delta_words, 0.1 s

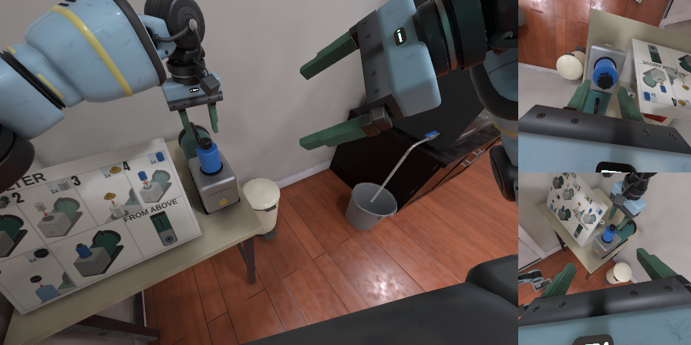R 71 120 249, -68 64 35, 8 -42 90, 110. L -138 258 393, 0 100 1, -89 0 -46, 50. Base. Head -12 46. Camera 1305, 0 72 69, 100 0 0

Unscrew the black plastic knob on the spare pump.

R right 0 L right 1 down 24 near 4 tipaway 0 E500499
